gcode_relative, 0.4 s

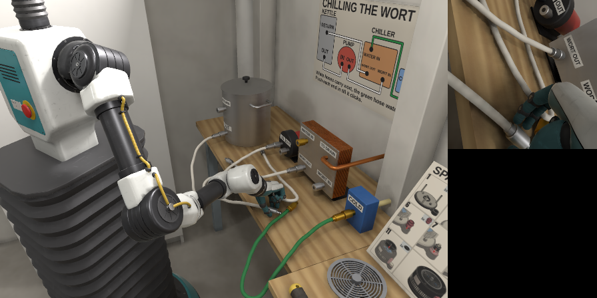R 334 -444 16, 8 -28 -96, 99 11 5, 27, tips 15 26 124, 23 68 125, 6 69 125, -10 40 66, -21 39 60. Base. Camera -386 -807 726, 69 52 -51, 58 -82 -5

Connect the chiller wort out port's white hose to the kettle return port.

G91 G1 X0.0 Y0.0 Z0.0 A0.0 B0.0 C0.0 S17.6
M100 (thumb) -0.2 5.0 -0.2
M100 (index) -0.2 -3.9 0.2
M100 (middle) 0.0 -4.3 0.6
